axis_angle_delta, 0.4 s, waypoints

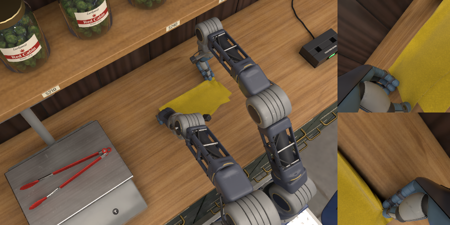R 695 -143 19, -67 1 -75, 75 -1 -67, 0, tips 9 31 105, 18 39 104, 5 43 107, -11 38 102. L 617 79 16, 0 0 -100, -100 -3 0, 34, tips 13 -16 104, 17 -62 106, 4 -62 106, -10 -63 102. Camera 216 371 1099, 37 -26 -89, -57 -82 1

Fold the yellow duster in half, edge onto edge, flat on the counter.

right position: 0.0 0.0 0.0; rotation: -0.31 -0.95 0.03 0.5; thumb: 0.8 3.8 -2.1; index: -0.3 -1.8 -1.1; middle: -0.1 -1.3 -0.7; ring: 0.0 0.1 0.0
left position: 0.0 0.0 -0.8; rotation: -0.86 0.51 0.07 0.5; gripper: 3.3; thumb: 0.0 0.0 0.0; index: 0.0 -0.1 0.0; middle: 0.0 0.0 0.0; ring: 0.0 0.0 0.0
